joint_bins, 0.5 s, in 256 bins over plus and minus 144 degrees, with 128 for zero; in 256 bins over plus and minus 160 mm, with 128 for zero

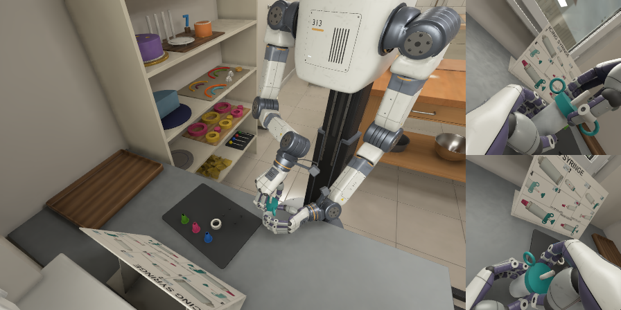R joints 16 1 -60 93 -20 -85 67, 438 63 137, 1 0 -100, 99 -13 1, 46, tips 15 15 124, 24 76 125, 6 75 125, -10 42 56, -22 41 51. L joints -12 -3 -3 62 -35 44 112, 438 64 80, 47 -88 0, -88 -47 -3, 36, tips 15 -20 124, 22 -71 125, 5 -71 125, -12 -72 121, -27 -68 109. Torso joints 897. Camera 840 399 787, -47 -61 -64, -76 65 -6

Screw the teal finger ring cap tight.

128 127 128 128 127 127 129 81 129 125 129 128 130 128 128 130 128 128 129 127 128 128 128 128 128 128 128 128 128 128 57 128 128 128 128 128 128 128 128 128 128 128 128 128 128 128 128
